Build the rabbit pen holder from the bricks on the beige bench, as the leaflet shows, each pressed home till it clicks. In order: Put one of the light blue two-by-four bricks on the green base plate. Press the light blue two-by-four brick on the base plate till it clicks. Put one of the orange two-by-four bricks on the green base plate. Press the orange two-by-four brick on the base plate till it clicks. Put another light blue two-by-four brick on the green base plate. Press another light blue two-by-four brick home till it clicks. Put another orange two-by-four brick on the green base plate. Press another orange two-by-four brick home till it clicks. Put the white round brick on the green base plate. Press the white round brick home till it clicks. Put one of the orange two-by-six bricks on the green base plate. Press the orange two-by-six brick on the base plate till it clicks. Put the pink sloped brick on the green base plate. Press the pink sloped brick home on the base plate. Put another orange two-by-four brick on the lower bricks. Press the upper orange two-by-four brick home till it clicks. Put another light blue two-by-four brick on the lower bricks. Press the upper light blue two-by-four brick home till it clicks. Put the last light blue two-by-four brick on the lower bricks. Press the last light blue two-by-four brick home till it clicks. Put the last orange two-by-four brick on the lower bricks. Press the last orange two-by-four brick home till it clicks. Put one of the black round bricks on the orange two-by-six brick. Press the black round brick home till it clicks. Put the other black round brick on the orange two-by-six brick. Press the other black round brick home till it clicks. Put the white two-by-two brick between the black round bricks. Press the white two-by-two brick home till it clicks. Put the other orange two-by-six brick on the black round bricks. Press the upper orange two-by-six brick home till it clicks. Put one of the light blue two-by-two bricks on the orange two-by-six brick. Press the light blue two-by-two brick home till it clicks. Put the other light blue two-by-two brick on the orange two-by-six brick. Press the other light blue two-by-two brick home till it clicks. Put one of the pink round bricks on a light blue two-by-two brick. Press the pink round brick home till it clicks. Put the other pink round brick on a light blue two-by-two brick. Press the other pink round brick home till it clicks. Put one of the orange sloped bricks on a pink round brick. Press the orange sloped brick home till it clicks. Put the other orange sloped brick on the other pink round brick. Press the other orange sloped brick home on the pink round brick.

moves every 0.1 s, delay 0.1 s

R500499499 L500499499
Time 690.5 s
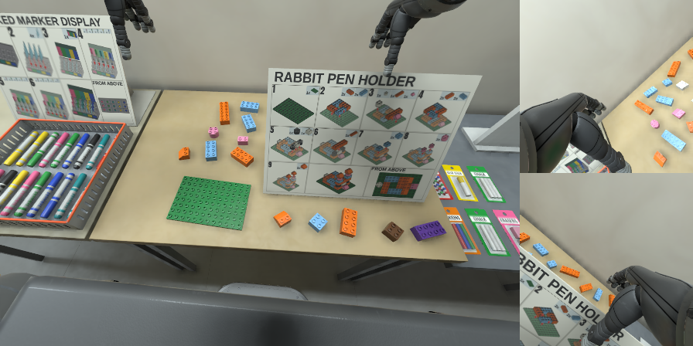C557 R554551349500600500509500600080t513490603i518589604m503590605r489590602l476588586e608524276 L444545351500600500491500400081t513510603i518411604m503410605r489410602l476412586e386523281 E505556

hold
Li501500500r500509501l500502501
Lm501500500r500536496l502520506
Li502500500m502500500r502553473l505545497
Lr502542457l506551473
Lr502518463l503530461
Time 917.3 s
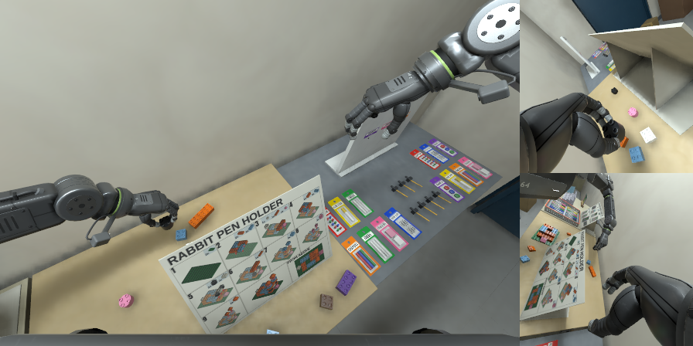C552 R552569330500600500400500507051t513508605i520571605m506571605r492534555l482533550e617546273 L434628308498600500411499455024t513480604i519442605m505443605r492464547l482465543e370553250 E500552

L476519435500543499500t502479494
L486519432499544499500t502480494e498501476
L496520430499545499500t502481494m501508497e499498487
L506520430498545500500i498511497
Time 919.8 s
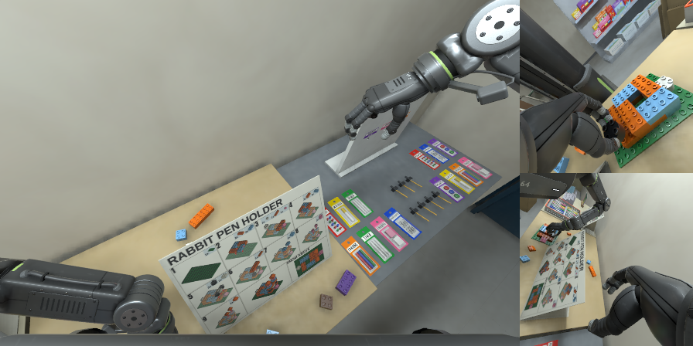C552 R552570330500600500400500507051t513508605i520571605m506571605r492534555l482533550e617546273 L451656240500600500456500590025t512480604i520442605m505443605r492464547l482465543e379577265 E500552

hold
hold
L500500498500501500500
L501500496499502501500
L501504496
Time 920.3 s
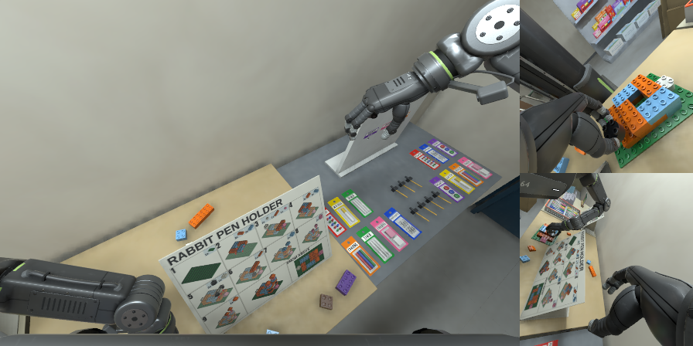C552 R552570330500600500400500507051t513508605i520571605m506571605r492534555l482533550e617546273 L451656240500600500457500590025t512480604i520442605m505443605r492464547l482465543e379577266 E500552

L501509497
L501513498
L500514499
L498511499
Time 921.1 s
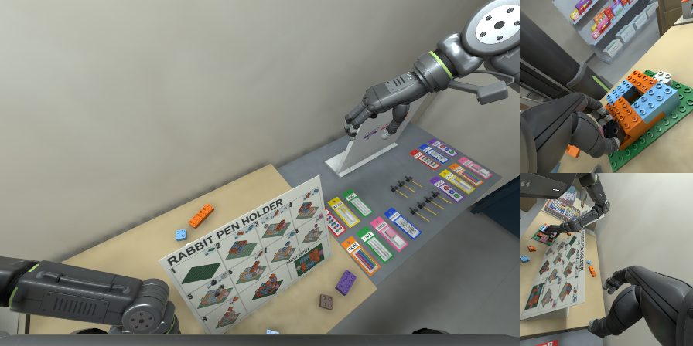C552 R552570330500600500400500507051t513508605i520571605m506571605r492534555l482533550e617546273 L451662239499600499458500591025t512480604i520442605m505443605r492464547l482465543e381581267 E500552

L500505499
L500504499
hold
hold
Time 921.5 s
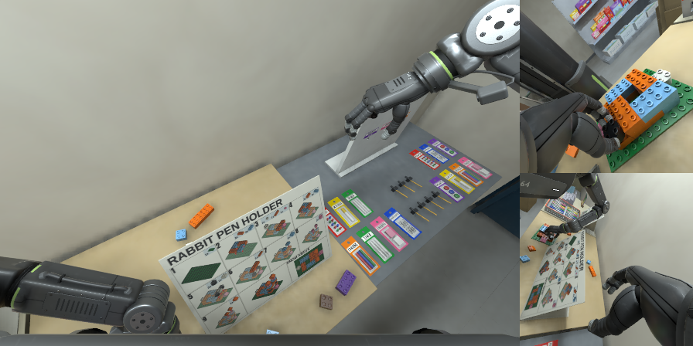C552 R552570330500600500400500507051t513508605i520571605m506571605r492534555l482533550e617546273 L451663239499600499458500591024t513480604i520442605m505443605r492464547l482465543e381581267 E500552

L500501498t502480494i498512496
L500501498500499500500
L501501499
L501501501t503477492i498512496m500508497
L500501501t503474491i498514496m500510497
L498501501t503473490m500510496
L497501500i498516495m500511496
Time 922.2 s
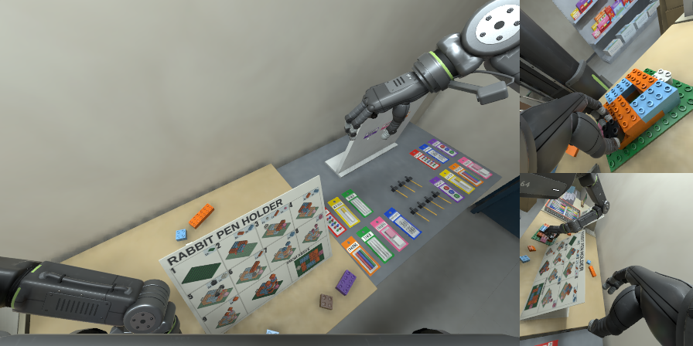C552 R552570330500600500400500507051t513508605i520571605m506571605r492534555l482533550e617546273 L451663239499600499457500590024t513480604i520442605m505443605r492464547l482465543e381581267 E500552

L497501498t503475491i498516495
L499501497t503477492i498515495m500510496
L501501497t502479493i498514496m500509497
L501501498t502480494i498512497m500508497
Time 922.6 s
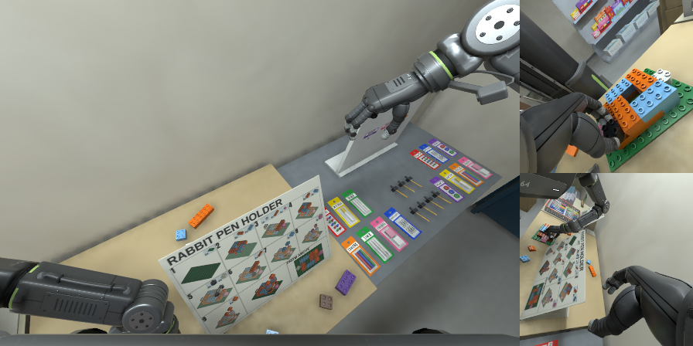C552 R552570330500600500400500507051t513508605i520571605m506571605r492534555l482533550e617546273 L450663239499600499457500590024t513479604i520442605m506443605r492464547l482465543e381581266 E500552

L500501499
L500501500m499507498
Lt502480494
hold
hold
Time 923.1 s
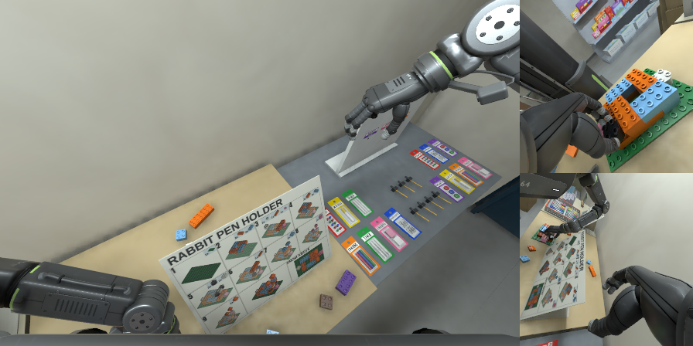C552 R552570330500600500400500507051t513508605i520571605m506571605r492534555l482533550e617546273 L451663239499600499457500590025t512480604i519442605m505443605r492464547l482465543e381581267 E500552

L500500499t501489498i499506499m500504499
Lt500501500i500501500m500501500
Li500499500m500499500
Lt500501500i500498500m500498500
L500498500t500501500i500498500m500498500
L499495499t500502500i500497500m500497500
L499489499t500505500i500495500m500495500r500501503l500501503
L499484500501500500500t500503500i500497500m500497500
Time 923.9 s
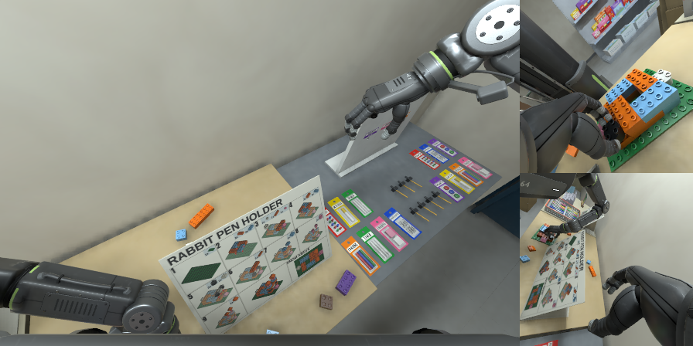C552 R552570330500600500400500507051t513508605i520571605m506571605r492534555l482533550e617546273 L451662239499600499457500590031t512483604i519439605m505440605r492464547l482465543e381581266 E500552

L495484508503500501500t500506500i500493500m500493500r500503504l500501505
L490488515506500502500t500507500i500493500m500492500r500501504l500500503
L488494518507500502500r500500504l500500502
L489499516506500502500l500500501
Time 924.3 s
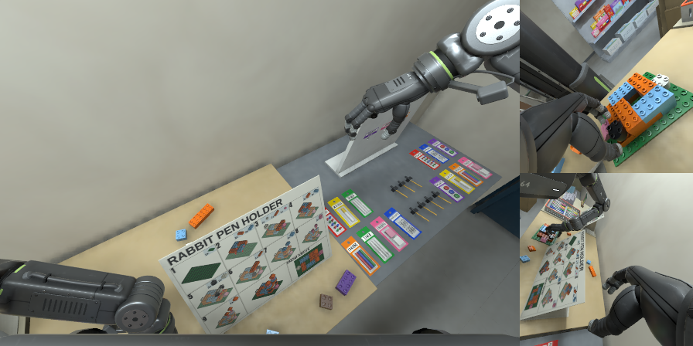C552 R552570330500600500400500507051t513508605i520571605m506571605r492534555l482533550e617546273 L449658241498600502457497590045t512489604i519431606m505432605r492467552l482466547e379577265 E500552

L493503510504500502500r500500502l500500501
L496506505
L499507501
L500508499l501501501
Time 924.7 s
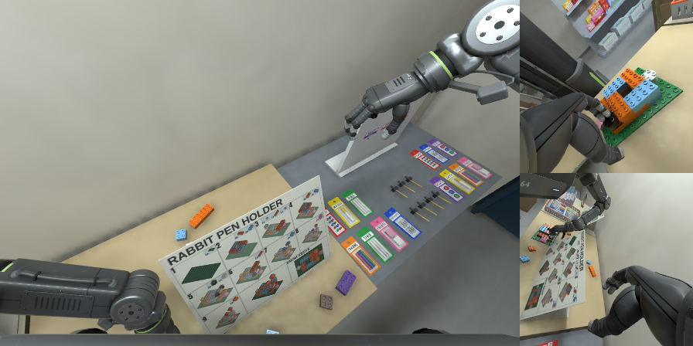C552 R552570330500600500400500507051t513508605i520571605m506571605r492534555l482533550e617546273 L446658246496600507457492590051t512492604i519429605m505429605r492466555l481466549e377575264 E500552

L500509499
L500511499
L500512500i501500500
L500512500m500498501
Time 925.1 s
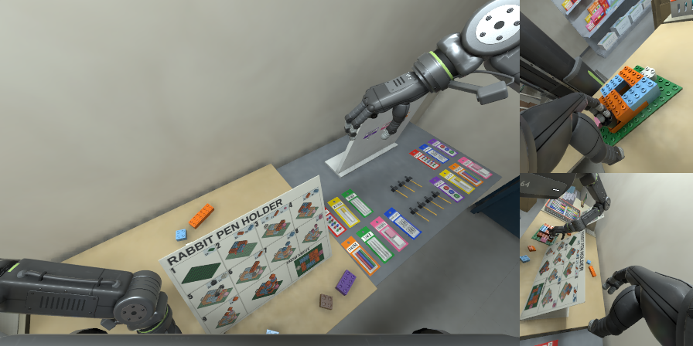C552 R552570330500600500400500507051t513508605i520571605m506571605r492534555l482533550e617546273 L446660246496600507457492590050t512493604i519430605m505430605r492466555l482467550e378576264 E500552

hold
Li500497500
L498509501m500495502
Li500496501m499495503
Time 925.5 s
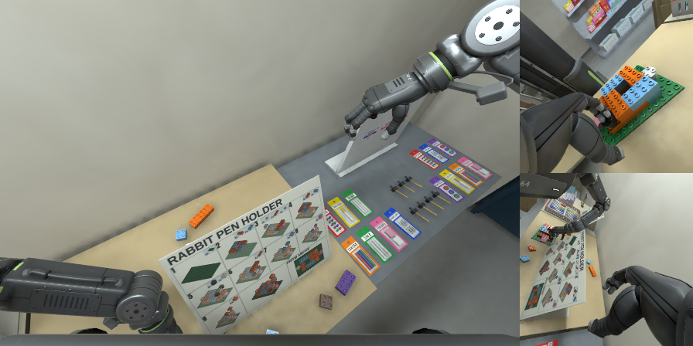C552 R552570330500600500400500507051t513508605i520571605m506571605r492534555l482533550e617546273 L447661246497600506457494590048t512493604i520431605m506432604r492466555l482467550e378577265 E500552

L498509501503500501500m499494503
Li500495501
L499507501m499493502
L499504501i500494501
L499501501m499492502
L499499501m499492502
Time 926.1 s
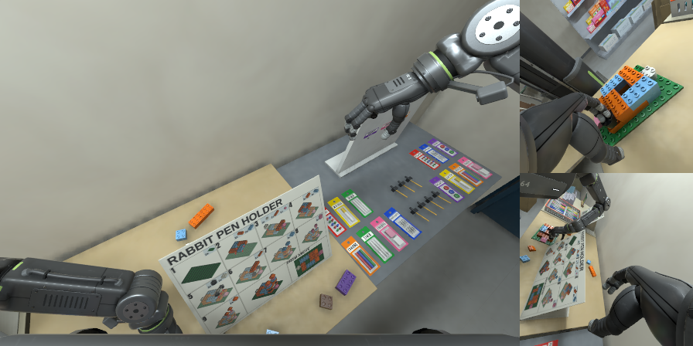C552 R552570330500600500400500507051t513508605i520571605m506571605r492534555l482533550e617546273 L447661246497600506458493590050t512493604i520430605m505430605r492466555l482467550e378577265 E500552

L499497501m499493502
L500495500
L500491499
L500486499i500501500m500498500
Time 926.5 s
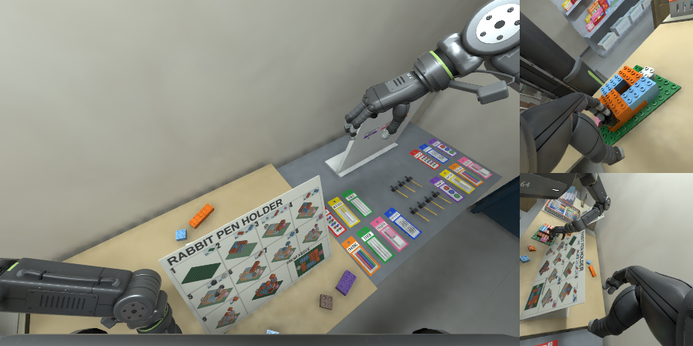C552 R552570330500600500400500507051t513508605i520571605m506571605r492534555l482533550e617546273 L446660246496600507458492590055t512493604i520425606m505425607r492466555l482467550e378576264 E500552

L496481505500497500500i500503499m500502499
L490477516500491500500m501505498
L482479530499484499500i500502500
L474485544499477499500
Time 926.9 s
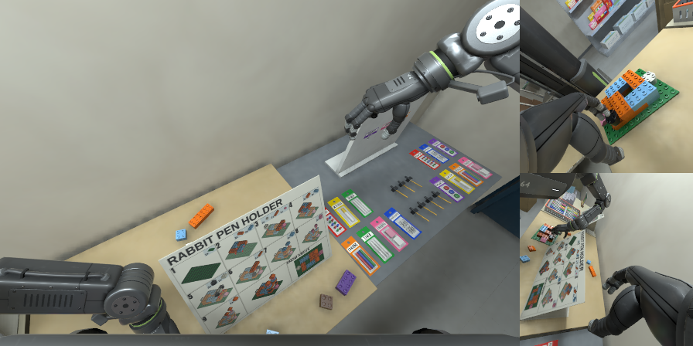C552 R552570330500600500400500507051t513508605i520571605m506571605r492534555l482533550e617546273 L444653249496600507453492588052t512493604i520428605m505427605r492466555l482467550e375572261 E500552

L469492555499471499500m500501500
L467496561499466499500
L469499564499464498500
L471501566499463498500
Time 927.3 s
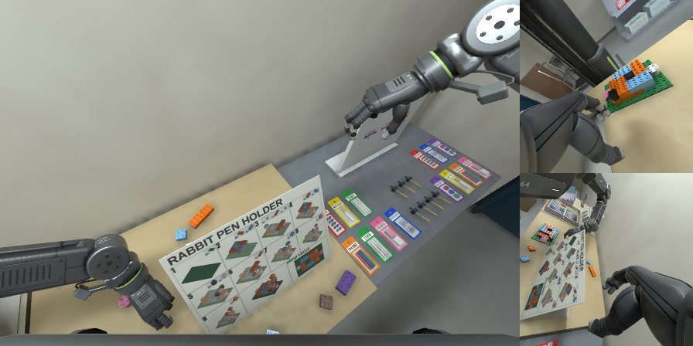C552 R552570330500600500400500507051t513508605i520571605m506571605r492534555l482533550e617546273 L435650267495600504427494568051t512493604i520429606m505429605r492466555l482467550e371563253 E500552

L475502568500462498500
L480503569500462498500e503499513
L486503570500462498500
L493503570500463498500
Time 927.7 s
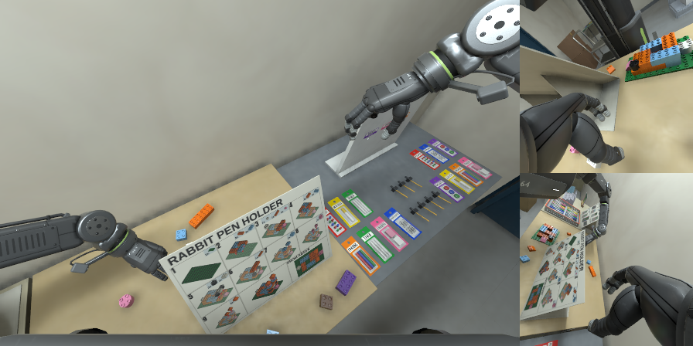C552 R552570330500600500400500507051t513508605i520571605m506571605r492534555l482533550e617546273 L427651289497600500405497532051t512493604i520429606m505429605r492466555l482467550e371562253 E500552

L503504569501465498500
L514504568501467498500
L527504563501472499500
L538504557501479499500e522511544
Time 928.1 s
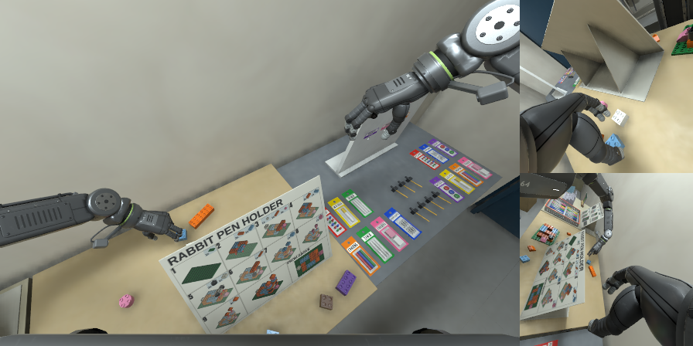C552 R552570330500600500400500507051t513508605i520571605m506571605r492534555l482533550e617546273 L429653312499600499400499493051t512493604i520429606m505429605r492466555l482467550e374564261 E500552

L549503550501486500500e527510548
L557503542e532509550
L563503534e536508549
L567503527e540506548
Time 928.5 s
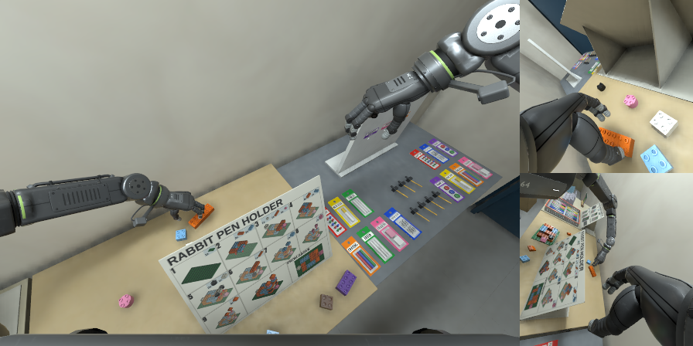C552 R552570330500600500400500507051t513508605i520571605m506571605r492534555l482533550e617546273 L444654328500600498403500477051t512493604i520429606m505429605r492466555l482467550e382567276 E500552

L569503521e543506545
L571502516e546503543
L572503512e549502540
L573504508e553502538
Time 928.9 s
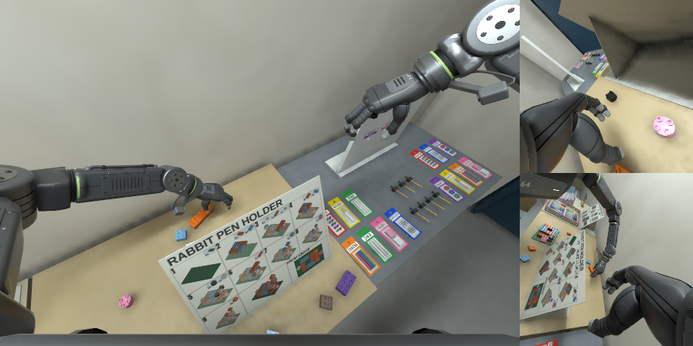C552 R552570330500600500400500507051t513508605i520571605m506571605r492534555l482533550e617546273 L466655336500600499403499477051t512493604i520429606m505429605r492466555l482467550e395569291 E500552

L571507505e554503533
L568511502e556507528
L556515500e550511520
L538520499e537516510
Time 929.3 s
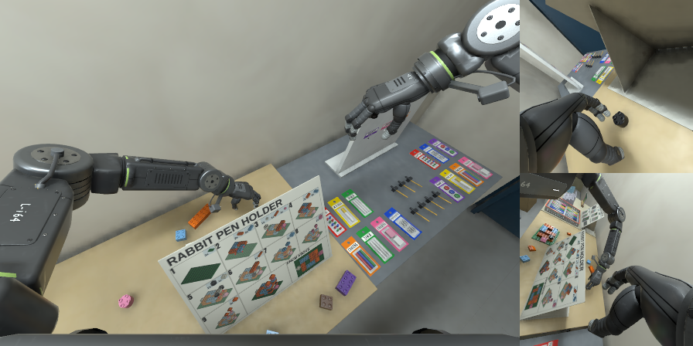C552 R552570330500600500400500507051t513508605i520571605m506571605r492534555l482533550e617546273 L488658338500600499403499477051t512493604i520429606m505429605r492466555l482467550e412570302 E500552

L521519498e522516503
Le511512500
hold
hold
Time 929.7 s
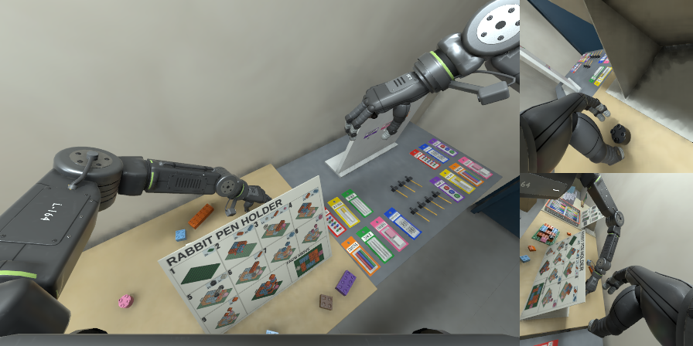C552 R552570330500600500400500507051t513508605i520571605m506571605r492534555l482533550e617546273 L496663338500600499403499477051t512493604i520429606m505429605r492466555l482467550e421575305 E500552

hold
hold
L501505498501501499500
L502510499t500497500i500502500m500503500
L502515499t500491500i500508500m500508500
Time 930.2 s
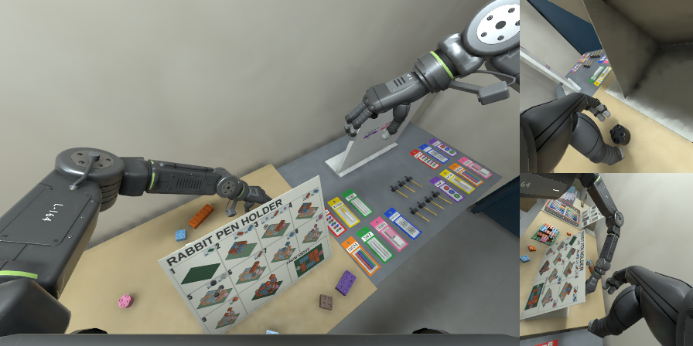C552 R552570330500600500400500507051t513508605i520571605m506571605r492534555l482533550e617546273 L496664338500600499403500477051t512493604i520429606m505429605r492466555l482467550e421575305 E500552

L501517499501501500500t500488500i500511500m500512500
L500515499t500489500i500512500m500512500
L499511499t501496499i500503499m500502499
Lt502482495i499509497m500508497r500500499l500500499
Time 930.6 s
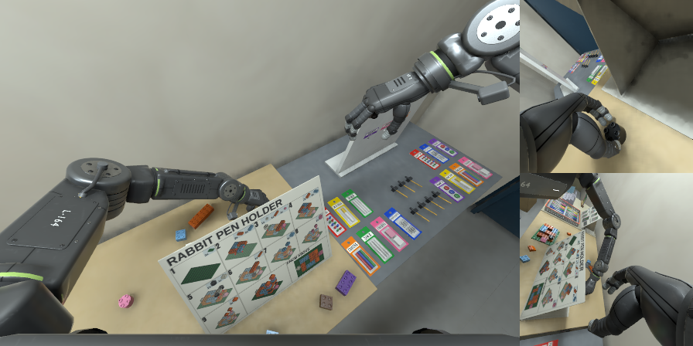C552 R552570330500600500400500507051t513508605i520571605m506571605r492534555l482533550e617546273 L497669338500600500402500478029t512482604i520440606m505440605r492466555l482467550e423581303 E500552

L499503498t504466486i498516494m499516493r500500497l500500498
Lt505459479i498522492m499521491
Li498521493l501500498
Li497521493m500521491r500500498l501499498
